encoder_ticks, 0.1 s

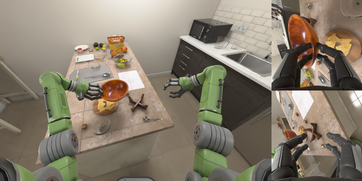R joints 23 8 88 16 99 -137 156, 591 -217 177, 24 66 -71, -25 -66 -71, 53, tips 18 -35 147, 18 35 146, -18 34 147, -18 -35 146. L joints 26 0 87 27 106 -142 -20, 564 229 167, 27 -68 -68, -24 64 -73, 2, tips 19 4 144, 18 -15 145, -18 -14 145, -18 6 146. Torso joints 710. Base. Head 0 45. Camera 116 0 650, 71 0 -71, 0 -100 0
2306,2140,3048,2234,3178,495,3826,53,18,-35,147,18,35,146,-18,34,147,-18,-35,146,2345,2045,3042,2360,3255,437,1824,2,19,4,144,18,-15,145,-18,-14,145,-18,6,146,710,0,0,2048,2048,2557

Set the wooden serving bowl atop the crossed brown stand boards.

2306,2143,3058,2219,3176,497,3823,54,18,-35,146,18,35,146,-18,35,147,-18,-35,146,2282,2050,3023,2381,3246,456,1828,0,18,-20,128,18,24,119,-18,25,119,-18,-33,115,707,0,0,2048,2049,2557
